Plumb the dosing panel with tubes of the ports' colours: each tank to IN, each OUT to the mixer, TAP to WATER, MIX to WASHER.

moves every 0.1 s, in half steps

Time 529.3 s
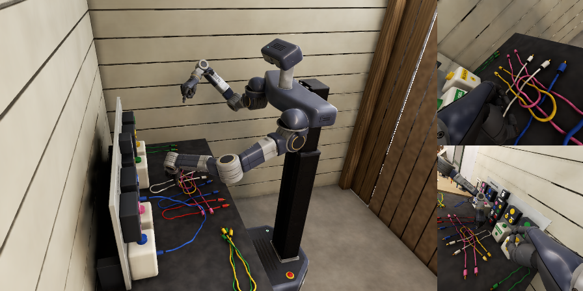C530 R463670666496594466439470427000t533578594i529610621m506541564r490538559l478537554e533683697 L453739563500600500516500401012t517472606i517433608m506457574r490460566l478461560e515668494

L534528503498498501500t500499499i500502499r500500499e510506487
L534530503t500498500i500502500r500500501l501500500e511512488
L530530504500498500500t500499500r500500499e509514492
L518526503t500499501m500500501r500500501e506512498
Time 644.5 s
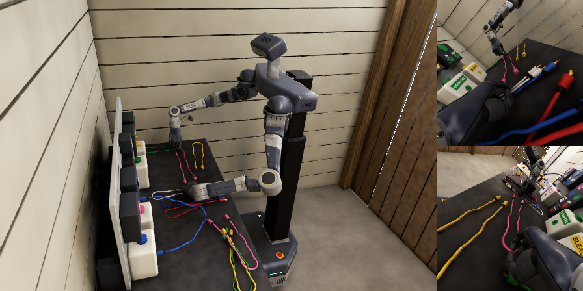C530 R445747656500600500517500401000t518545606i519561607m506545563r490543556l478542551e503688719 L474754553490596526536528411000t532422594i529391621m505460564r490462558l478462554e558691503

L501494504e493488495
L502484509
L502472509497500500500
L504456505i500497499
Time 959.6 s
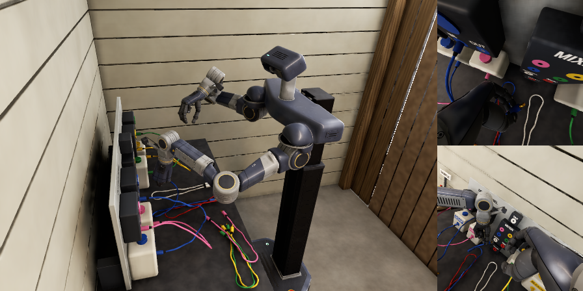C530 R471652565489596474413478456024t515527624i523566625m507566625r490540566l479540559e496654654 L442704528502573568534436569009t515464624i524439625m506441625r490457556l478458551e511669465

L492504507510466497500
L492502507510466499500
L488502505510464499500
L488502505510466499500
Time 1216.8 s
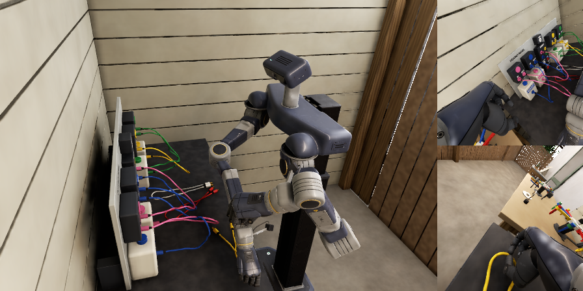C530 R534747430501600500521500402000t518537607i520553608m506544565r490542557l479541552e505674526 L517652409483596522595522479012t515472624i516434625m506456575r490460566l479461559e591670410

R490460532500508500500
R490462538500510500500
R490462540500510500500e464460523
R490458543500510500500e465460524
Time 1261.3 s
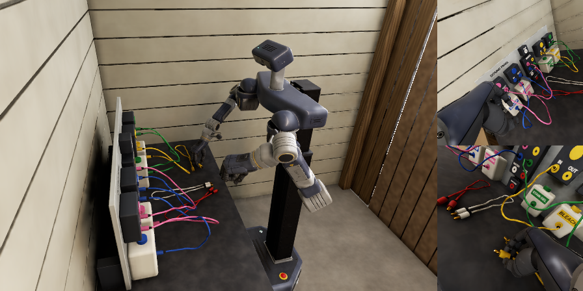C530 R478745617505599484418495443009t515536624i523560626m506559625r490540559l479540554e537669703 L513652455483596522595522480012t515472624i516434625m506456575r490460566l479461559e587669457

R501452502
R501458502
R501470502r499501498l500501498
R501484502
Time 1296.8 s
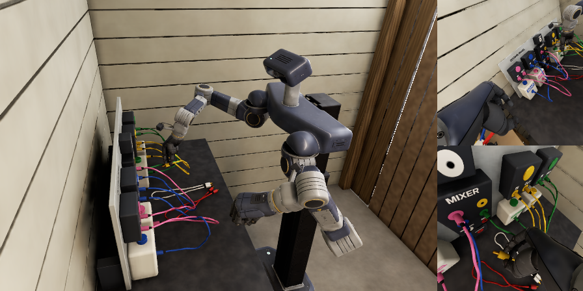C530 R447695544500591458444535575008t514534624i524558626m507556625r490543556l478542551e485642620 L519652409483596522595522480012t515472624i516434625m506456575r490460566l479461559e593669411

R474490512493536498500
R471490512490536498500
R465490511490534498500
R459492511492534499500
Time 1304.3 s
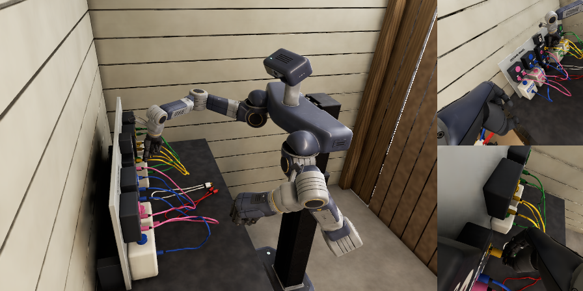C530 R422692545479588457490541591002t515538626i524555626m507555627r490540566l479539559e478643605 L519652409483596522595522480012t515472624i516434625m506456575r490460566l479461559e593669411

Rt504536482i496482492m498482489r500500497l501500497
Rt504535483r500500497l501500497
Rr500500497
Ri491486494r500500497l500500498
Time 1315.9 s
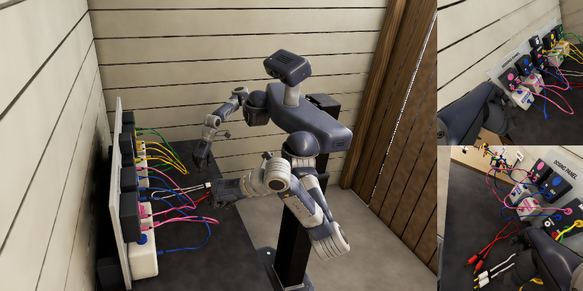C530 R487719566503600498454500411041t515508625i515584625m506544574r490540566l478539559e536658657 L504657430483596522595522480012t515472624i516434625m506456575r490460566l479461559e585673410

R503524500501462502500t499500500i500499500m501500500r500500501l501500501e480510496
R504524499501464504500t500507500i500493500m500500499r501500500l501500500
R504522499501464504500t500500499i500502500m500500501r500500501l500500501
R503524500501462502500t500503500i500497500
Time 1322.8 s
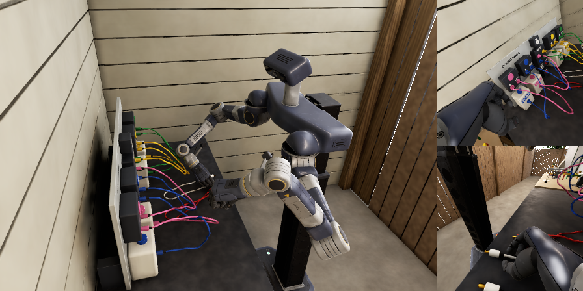C530 R499750579553582521537500407009t515530624i516563625m506544573r490541565l479540559e507675640 L504657430483596522595522480012t515472624i516434625m506456575r490460566l479461559e585673410

Rm500500501
hold
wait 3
R506500500500498500500
R508500501500494500500
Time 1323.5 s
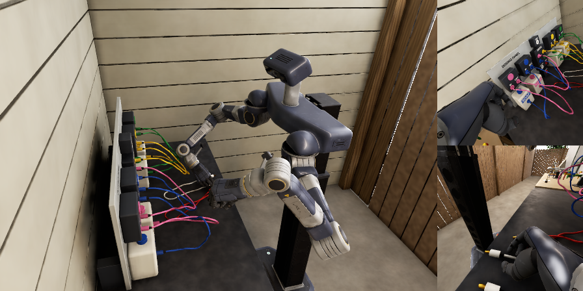C530 R499750579553582522538500407011t515528624i515564625m506544574r490540566l478539560e507675640 L504657430483596522595522480012t515472624i516434625m506456575r490460566l479461559e585673410

R513500502500490500500
R515500503500488500500
R515500503500488500500
R514502504499490498500
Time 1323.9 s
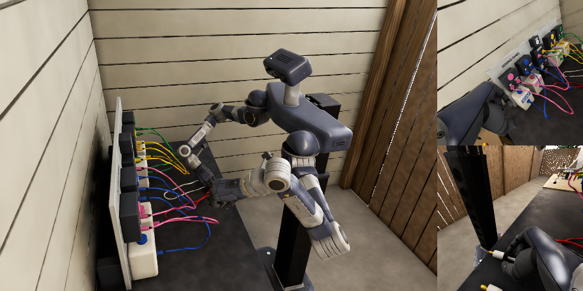C530 R502750579551582526545500411011t515528624i515564625m506544574r490540566l478539560e506675640 L504657430483596522595522480012t515472624i516434625m506456575r490460566l479461559e585673410

R510502505
R507502505
Rt499500500
hold
Rt499504500i500496500
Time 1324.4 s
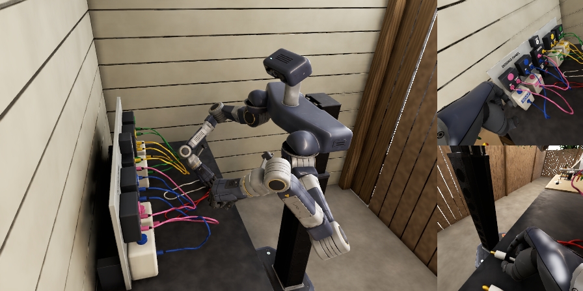C530 R503750580551582527547500412011t515529624i515564625m506544574r490540566l478539560e506675640 L504657430483596522595522480012t515472624i516434625m506456575r490460566l479461559e585673410

hold
Rt499504500i500495500
R503502500500500500500t499505500i500495500
Rt499505500i500495500
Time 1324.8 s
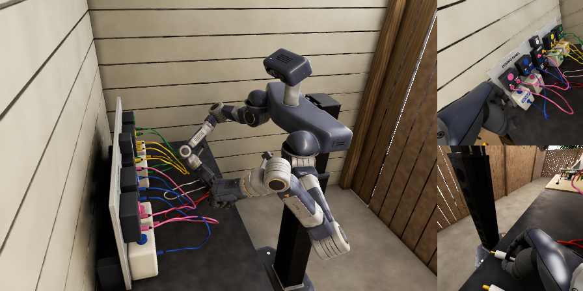C530 R503750580551582527547500412006t516531624i516560625m506544574r490540566l478539560e506675640 L504657430483596522595522480012t515472624i516434625m506456575r490460566l479461559e585673410

Rt499505500i501495500
Rt499505498i501496498
Rt499508497i501493497m500500498r500500498l501501498
Rt499509497i501492497m500500497r500500497
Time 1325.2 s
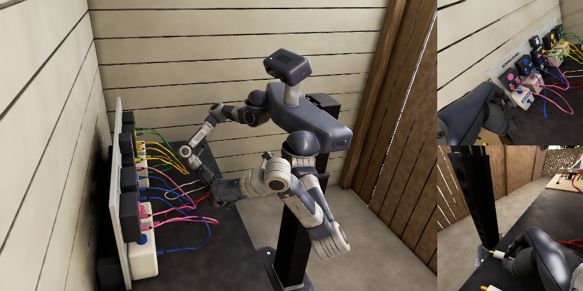C530 R503750580551582527547500412000t516535624i516555625m506544574r490540566l479539559e506675639 L504657430483596522595522480012t515472624i516434625m506456575r490460566l479461559e585673410

R501496502t499509498i501492498m500500497l501500497
R501490502500502500500t500510498i502491498m500500497r500500497l500500498
R503478500500506500500t500511497i501490497m500500497l500500498e502484509
R502468499500512500500t501512496i502489496m500500497r500500497l500500498
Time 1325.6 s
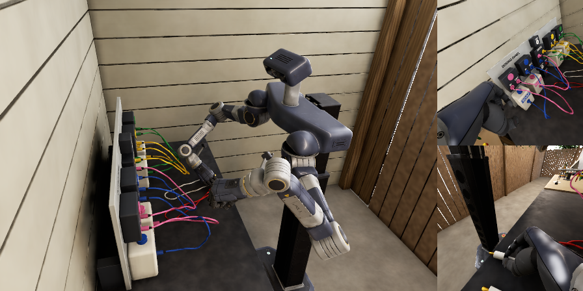C530 R503748579551582526545500411000t516536624i517554625m506544570r490540562l479540556e506674641 L504657430483596522595522480012t515472624i516434625m506456575r490460566l479461559e585673410

R500466497500520500500t500510497i501491497m500500497r500500497l500501498
R502468496500528500500m500500497l501501498
R502472496500532500500m500500497r500501497l500501498
R500478497500532500500m500500497l500501498e532488522
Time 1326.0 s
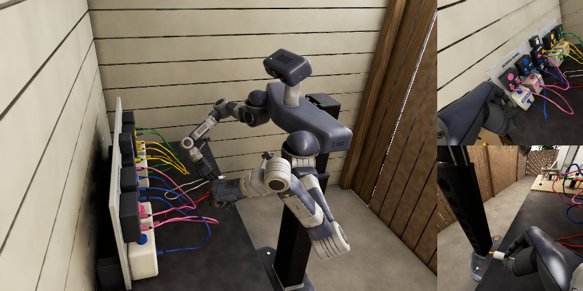C530 R503741578555582516527500404000t515536624i516554625m506544567r491541559l479541554e513671646 L504657430483596522595522480012t515472624i516434625m506456575r490460566l479461559e585673410

R499484496500524500500e524492516
R500490497500516500500t501511497i502490497m500501497r499501498l500501498e519500510
R502496499500508500500e510500505
hold
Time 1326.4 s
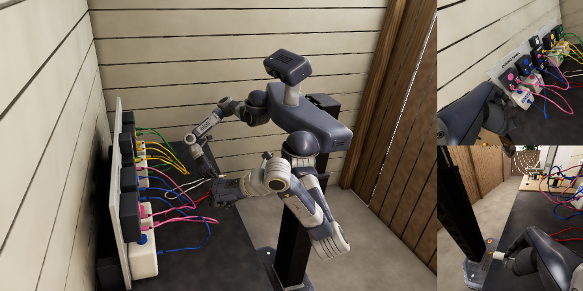C530 R503738577557582508514500401000t516536625i517554626m506545563r490542556l478542551e517670649 L504657430483596522595522480012t515472624i516434625m506456575r490460566l479461559e585673410

hold
B500501500
B500508500
B500521500
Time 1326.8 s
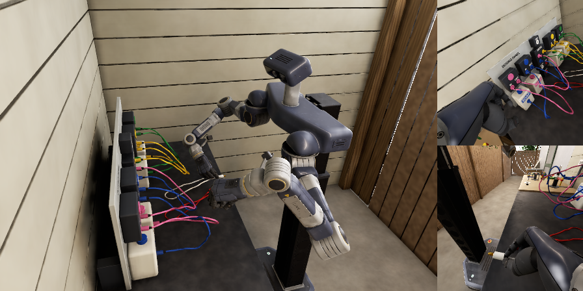C530 R503739577557582508514500401000t516536625i517554626m506545563r490542556l478542551e517670648 L504657429483596521595522479012t515472624i516434625m506456575r490460566l479461559e585673409

B500535500
B500546499
B500553499
B500555499
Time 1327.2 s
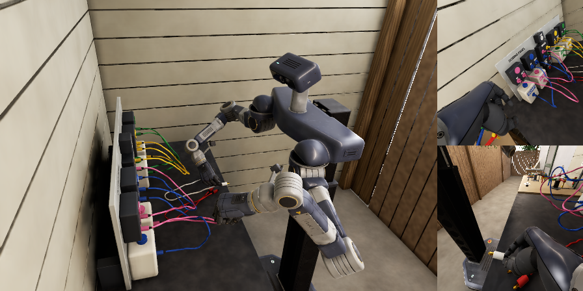C530 R507738561557582508514500401000t516536625i517554626m506545563r490542556l478542551e522670630 L508657414483596522595522479012t515472624i516434625m506456575r490460566l479461559e590674391

B500553500
R500500506 B500546500
B500535500
B500521499
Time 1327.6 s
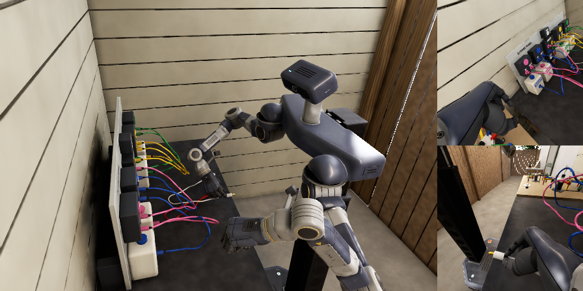C530 R513738537557582509514501401000t516536625i517554626m506545563r490542556l478542551e527670610 L514657390483596522595522479012t515472624i516434625m506456575r490460566l479461559e594673371

B500508499
hold
hold
hold
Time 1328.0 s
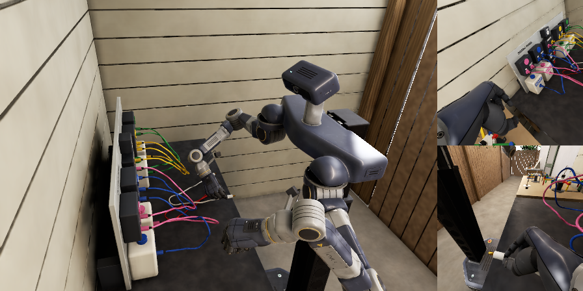C530 R513739537557582508514500401000t516536625i517554626m506545563r490542556l478542551e528670608 L513657390483596521595522479012t515472624i516434625m506456575r490460566l479461559e595673369

hold
hold
hold
hold
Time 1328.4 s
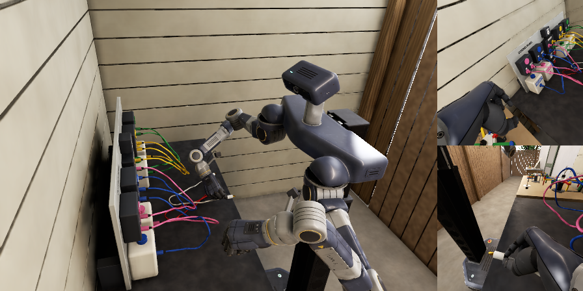C530 R513738536557582508514501401000t516536625i517554626m506545563r490542556l478542551e528670608 L514657389483596522595522479012t515472624i516434625m506456575r490460566l479461559e595673369

hold
R500500503501504502500
R498498501504512502500
R497498503507520502500
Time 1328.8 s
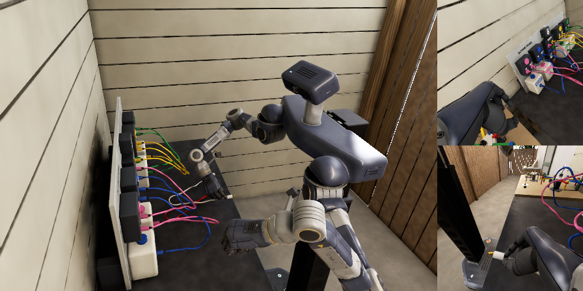C530 R513738536557582508511501401000t516536625i517554626m506545563r490542556l478542551e529669609 L513657389483596522595522479012t515472624i516434625m506456575r490460566l479461559e595673369

R495500504510526505500
R495500507511532504500
R494498505513534502500e530480517
R491498505513534502500e522476513
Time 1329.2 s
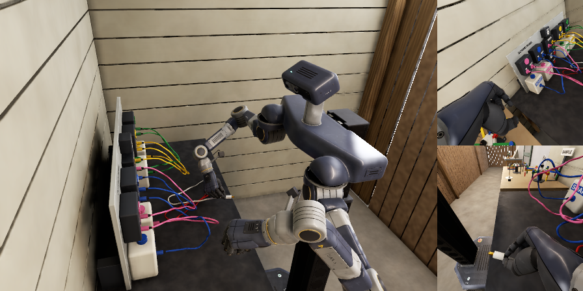C530 R511738537556583502490509401000t516536625i517554626m506545563r490542556l478542551e535667612 L514657389483596522595522479012t515472624i516434625m506456575r490460566l479461559e595673369

R491500505513534502500
R491500505511534501500
R490498503513534500500
R490498503513534500500
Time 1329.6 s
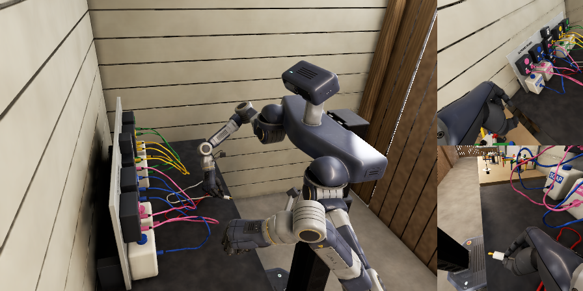C530 R509738537555583495462519410000t516536625i517554626m506545563r490542556l478542551e540662614 L514657389483596522595522479012t515472624i516434625m506456575r490460566l479461559e595673369

R490500503511534498500e508470506
R490500503511536498500e505472503
R489498502511536498500e504476502
R489498502510534497500e497474500
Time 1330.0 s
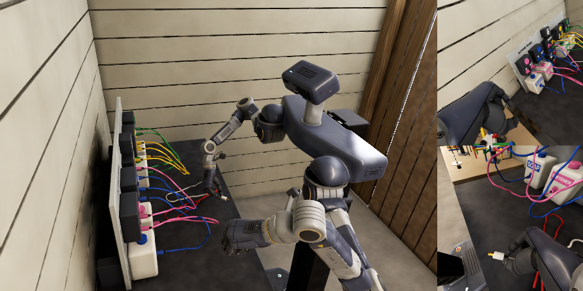C530 R506738538554583488440528425000t516536625i517554626m506545563r490542556l478542551e542657615 L513657389483596522595522479012t515472624i516434625m506456575r490460566l479461559e595673369

R487500503510534494500e496474501
R487500503510534494500e492474499
R486498502509534495500e490470498
R484498503509536495500e484468493
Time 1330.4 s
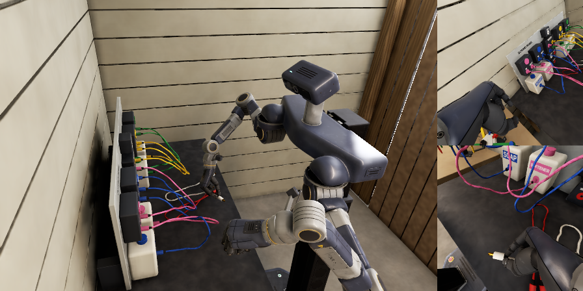C530 R502738538554582480424536445000t516536625i517554626m506545563r490542556l478542551e540651615 L514657389483596522595522479012t515472624i516434625m506456575r490460566l479461559e595674369

R484498500508536493500
R484500500506536492500
R483500502506536492500
R481498503506534492500
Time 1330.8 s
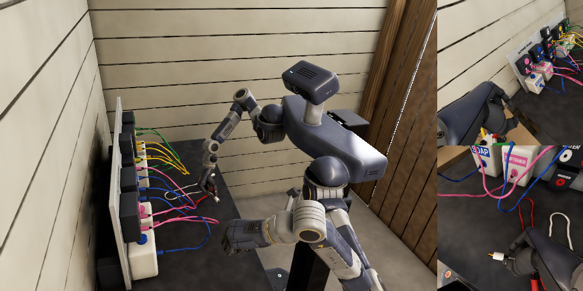C530 R498738538551580470415543470000t516536625i517554626m506545563r490542556l478542551e536644613 L514657389483596522595522479012t515472624i516434625m506456575r490460566l479461559e595673369

R480498501505534493500
R479500500503536492500e471472485
R477500501503536492500e470472483
R474498501502536493500
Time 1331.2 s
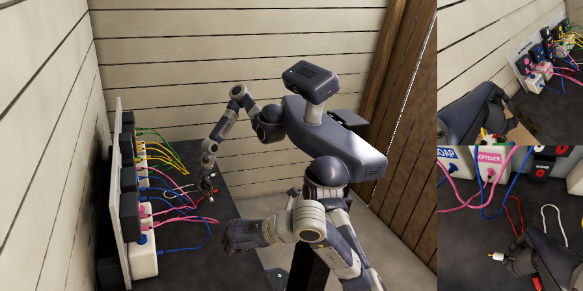C530 R493738537547578459413549494000t516536625i517554626m506545563r490542556l478542551e531639610 L514657389483596522595522479012t515472624i516434625m506456575r490460566l479461559e595673369

R474498501501536492500
R473498502501536492500
R470498499501536492500e482500492
R469496498499538493500e490510498
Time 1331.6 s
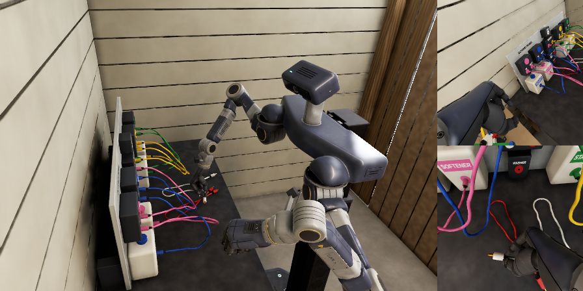C530 R486738537539576447418554518000t516536625i517554626m506545563r490542556l478542551e527637608 L514657389483596522595522479012t515472624i516434625m506456575r490460566l479461559e595673369

R467496499498536494500e493510498
R466496500498536494500
R465494499498536494500
R466494497498536494500
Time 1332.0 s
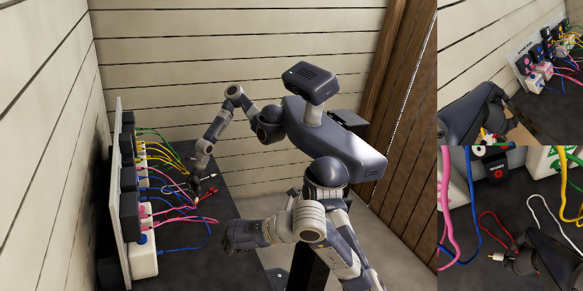C530 R479737536528573438427558536000t516536625i517554626m506545563r490542556l478542551e525638607 L514657389483596522595522479012t515472624i516434625m506456575r490460566l479461559e595673369

R466496497498536494500
R463494497496538495500
R462492496495538497500e478494487
R462492496495536497500e477494485
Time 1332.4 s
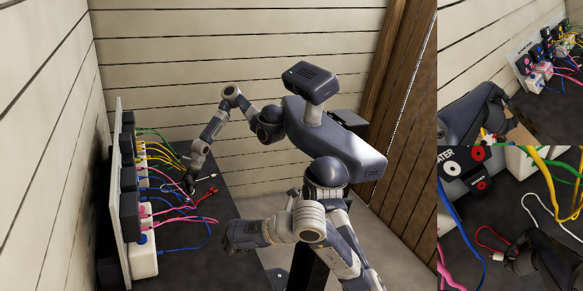C530 R470736535512571430442562553000t515536625i517554626m506545563r490542556l478542551e520637605 L514657389483596522595522479012t515472624i516434625m506456575r490460566l479461559e595673369

R462492496496536498500e480498486
R459490495496536501500e480500486
R456486495494536502500e480498486
R456486495494536502500e479500484
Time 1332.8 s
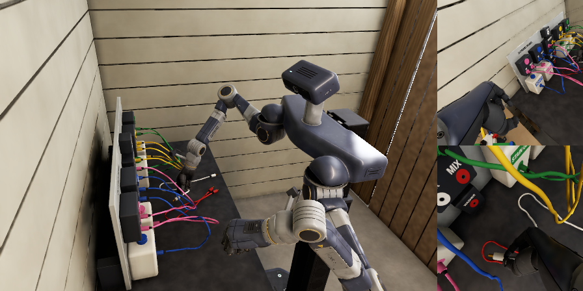C530 R459733533491568427461565565000t515536625i517554626m506545563r490542556l478542551e516637602 L513657389483596522595522479012t515472624i516434625m506456575r490460566l479461559e595673369

R458488494495536504500
R457486492495532507500e484518490
R455484494495530507500e489528496
R456482495495526507500e488524495
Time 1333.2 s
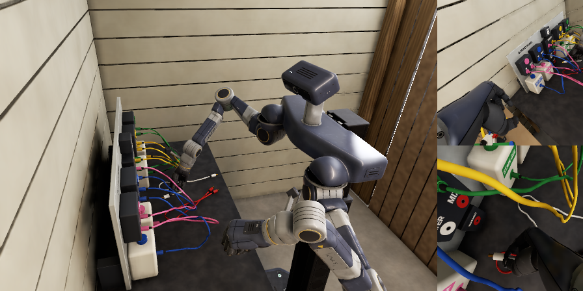C530 R448730532470564429475566571000t515536625i517554626m506545563r490542556l478542551e513640600 L514657389483596522595522479012t515472624i516434625m506456575r490460566l479461559e595674369

R458478497495522507500e485508489
R462478498495518504500e485502489
R466478497495514504500e488500489
R470478499497510505500
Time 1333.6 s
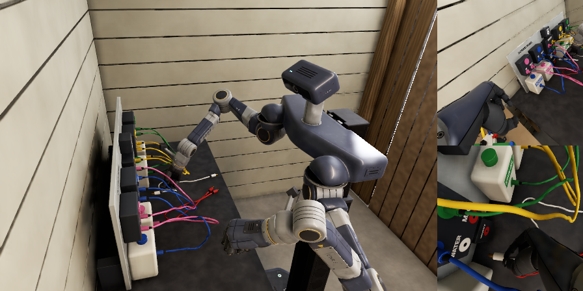C530 R439726531458561432483568571000t515536625i517554626m506545563r490542556l478542551e510641597 L514657389483596522595522479012t515472624i516434625m506456575r490460566l479461559e595673369

R473478499497508505500
R477478498497506503500
R479480500497504503500
R484484500497502503500
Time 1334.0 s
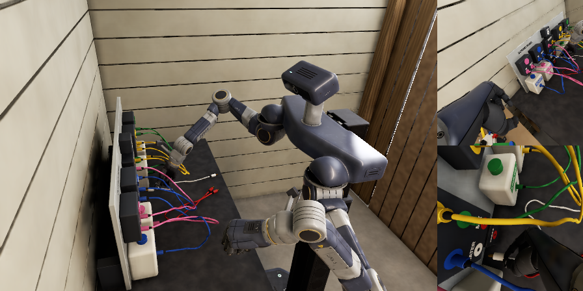C530 R432721531454558433484569571000t515536625i517554626m506545563r490542556l478542551e509641596 L514657389483596522595522479012t515472624i516434625m506456575r490460566l479461559e595673369

R493490501
R498496501
hold
R501498502
hold
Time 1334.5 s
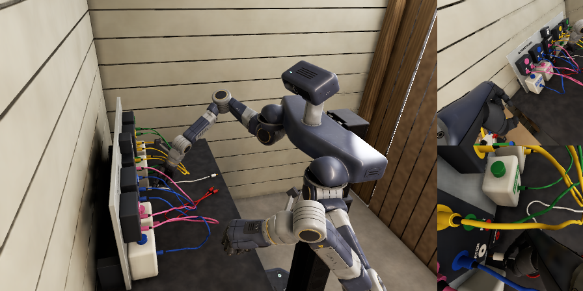C530 R431720531453557433484570570000t515536625i517554626m506545563r490542556l478542551e509641596 L514657389483596522595522479012t515472624i516434625m506456575r490460566l479461559e595673369

R500498500500502500500
R497500500500504497500
R494498500502504493500
R489496496504506489500
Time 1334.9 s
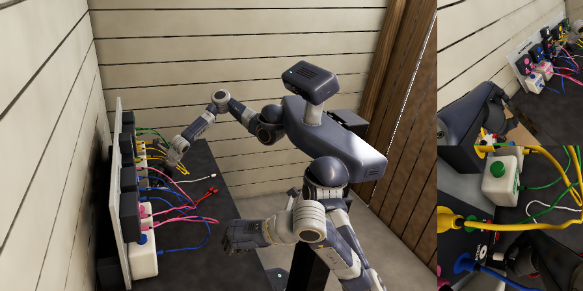C530 R430720531453560435489569571000t515536625i517554626m506545563r490542556l478542551e508641595 L514657389483596522595522479012t515472624i516434625m506456575r490460566l479461559e595673369

R486496496504510486500
R486498496502508487500
R490496498502506490500e483496480
Re490496488
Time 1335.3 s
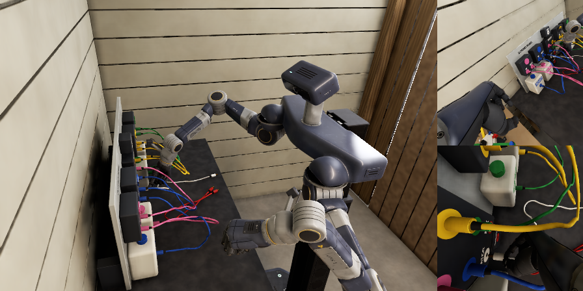C530 R427720530455565438499568573000t515536625i517554626m506545563r490542556l478542551e504640591 L513657389483596522595522479012t515472624i516434625m506456575r490460566l479461559e595673369

R501498502
hold
hold
R498500501500502500500
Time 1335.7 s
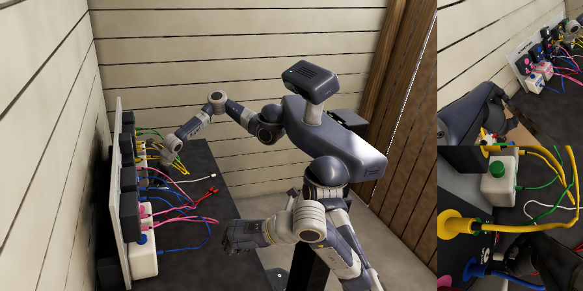C530 R427720530455565438499568573000t515536625i517554626m506545563r490542556l478542551e503640590 L514657389483596522595522479012t515472624i516434625m506456575r490460566l479461559e595673369

R496500498
R493498498
R490498498
R490498498
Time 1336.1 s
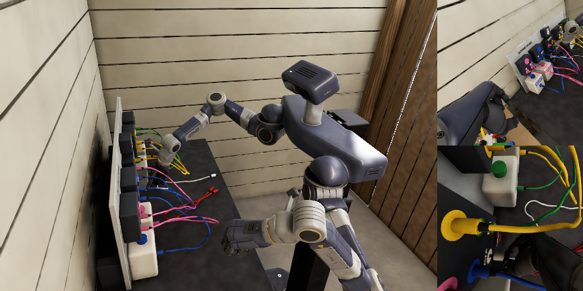C530 R425720530455565439500568573000t514536625i517554626m506545563r490542556l478542551e502641589 L514657389483596522595522479012t515472624i516434625m506456575r490460566l479461559e595673369

R492496497
Rt502513496i501487495r500501500
Rt503515495i502485494
Rt503517494i503483493
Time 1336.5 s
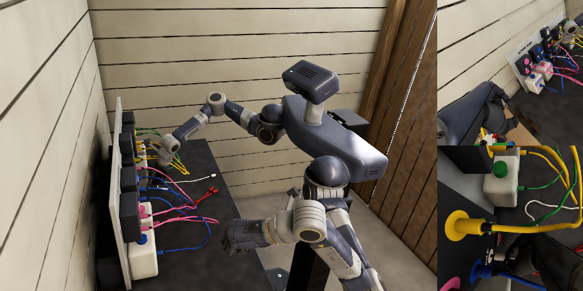C530 R425720529455565439500568573000t513537624i516554626m506545563r490542556l478542551e502641589 L514657389483596522595522479012t515472624i516434625m506456575r490460566l479461559e595673369

Rt504519493i504481492
R496498498t505525490i505475488
R492498497t507537481i508464478m500500501
R486498496t508539478i509461475
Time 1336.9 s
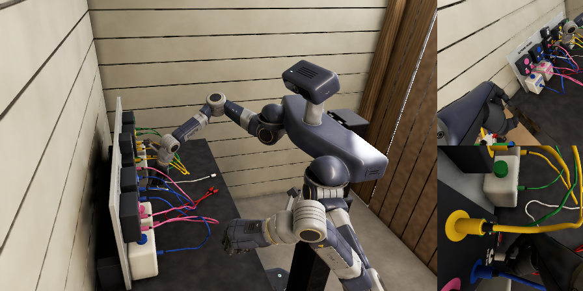C530 R424720529455565439500568573000t512540623i516553625m506545563r490543556l478542551e501641588 L514657389483596522595522479012t515472624i516434625m506456575r490460566l479461559e595673369

R482496494t508539478
R482496492t509531482i507468479
Rt510520488i504485489m500500499
Ri503488491
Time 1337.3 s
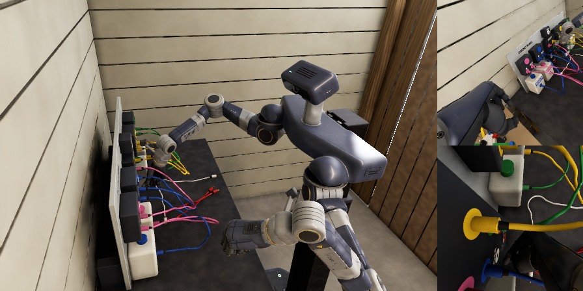C530 R421720528455565439499568573000t510556616i521532615m506546563r490543556l478542551e500642587 L513657389483596522595522479012t515472624i516434625m506456575r490460566l479461559e595673369

hold
Ri503486490
Rt509517490i503487490
R500500500t508516491
